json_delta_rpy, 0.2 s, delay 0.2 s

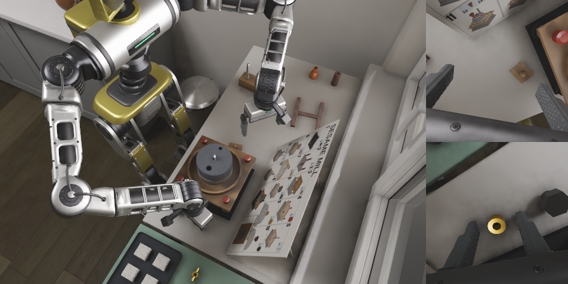R 429 -209 14, 0 0 -100, -100 9 0, 50. L 432 129 151, 0 0 -100, -52 -86 0, 110. Base. Camera 716 -427 1033, -36 40 -85, 78 62 -3

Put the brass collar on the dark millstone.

{"right": {"grip": 0.10}}
